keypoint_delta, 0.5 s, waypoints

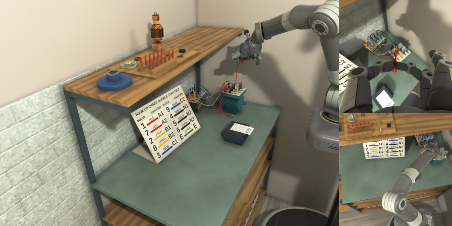R 385 497 1448, -14 72 68, 98 1 19, 2, tips 0 -15 157, 30 95 176, 0 11 160, -30 95 176. Base. Camera 910, -3 49 87, 100 6 0

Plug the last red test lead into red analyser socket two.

R524410499524537455515536451t500516490i500500500m500474482r500500500 B500500500
